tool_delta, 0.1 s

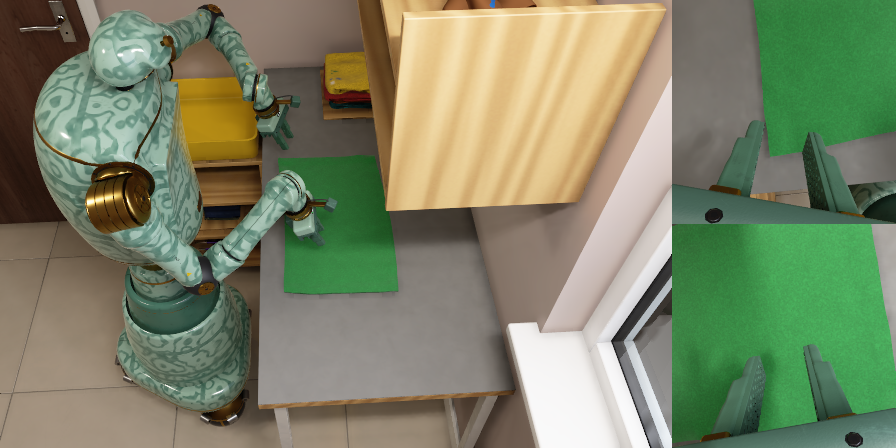R -43 1284 989, 36 93 10, 8 8 -99, 33. L -144 1287 1335, 34 94 2, -27 12 -95, 33. Base. Camera 2193, 0 78 62, 100 0 0

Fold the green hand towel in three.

R500500500500500500500 L505513500499500502500 B505505509
